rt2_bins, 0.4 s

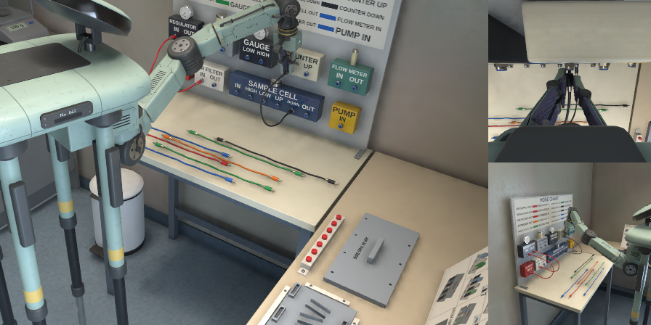R 894 -39 272, 27 7 -96, 25 -97 0, 11. Base. Camera -470 -1131 984, 62 57 -54, 71 -70 8

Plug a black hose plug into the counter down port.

0 139 133 127 130 123 127 255 128 128 128
